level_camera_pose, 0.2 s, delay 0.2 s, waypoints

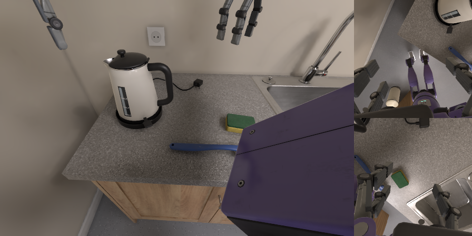R 190 112 487, -1 100 0, 80 1 60, 92. L -238 77 197, 0 100 0, 74 0 67, 128. Camera 384, 0 69 72, 100 0 0
R547528372499600500580501560092 L441519299500600500574500567128

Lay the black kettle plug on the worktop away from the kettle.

R547536382498600501593501535064
